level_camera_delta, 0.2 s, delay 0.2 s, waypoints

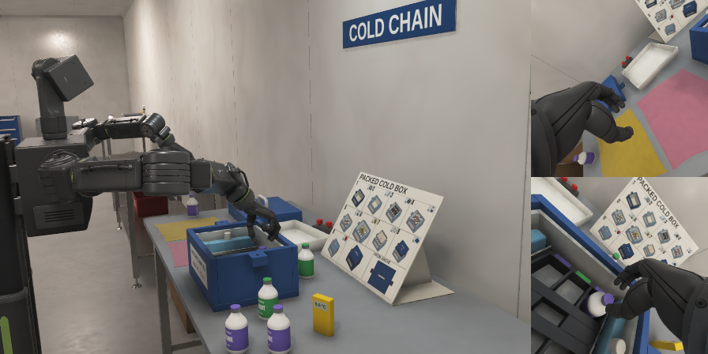R -25 415 1318, 0 100 0, 94 0 35, 34, tips 13 16 104, 20 63 105, 5 62 105, -8 34 55, -18 32 50. L -299 305 1751, 0 100 0, -94 0 -34, 34, tips 12 -16 104, 20 -62 105, 5 -63 105, -8 -34 55, -18 -33 50. Base. Camera 563, -1 18 98, 100 4 0

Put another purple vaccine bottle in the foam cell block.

R491460449500500500504t500498500i500502500m500502500r500500500l500500499 L500500500499500500501t500500500i500500500m500500500r500500500l500500500 B500501500
